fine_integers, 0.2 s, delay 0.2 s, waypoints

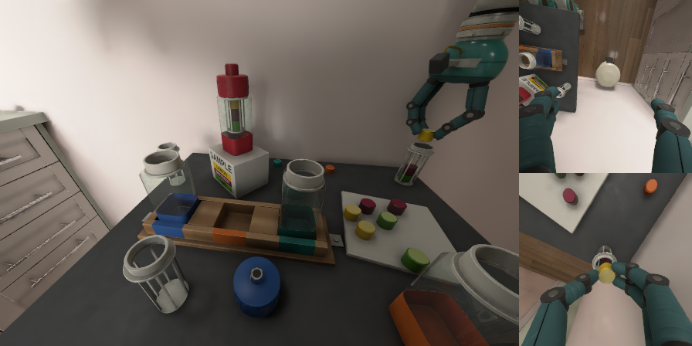R 570 -328 135, 0 -1 -100, 91 42 -1, 17, tips 0 -17 146, 12 17 147, -12 17 147. L 439 421 317, 1 0 -100, -1 100 0, 126, tips 0 75 145, 12 -74 147, -12 -74 147. Base. Head 4 33. Camera 197 6 255, 84 5 -55, 6 -100 0
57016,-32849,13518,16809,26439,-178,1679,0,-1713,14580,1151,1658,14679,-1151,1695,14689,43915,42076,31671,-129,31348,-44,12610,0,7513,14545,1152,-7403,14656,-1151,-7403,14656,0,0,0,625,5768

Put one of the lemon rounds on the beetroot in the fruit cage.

56671,-32987,12249,16817,26437,-178,249,0,-1096,14361,1151,1178,14515,-1152,1122,14506,43941,42064,31667,-127,31348,-43,12610,0,7514,14544,1152,-7404,14655,-1151,-7404,14655,-70,34,-1,625,5766
